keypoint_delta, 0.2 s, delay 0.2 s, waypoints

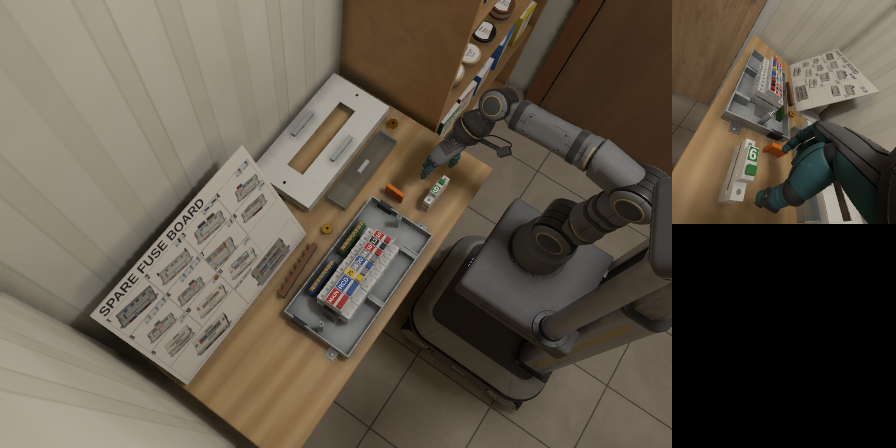R 259 1185 599, 0 100 1, -91 0 -42, 39, tips 13 4 105, 12 74 106, 5 37 62. Base. Camera 1290, 2 93 37, 100 -3 0

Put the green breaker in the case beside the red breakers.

R509502480486499523514499474t500500500i500500500m500500499 B500499500
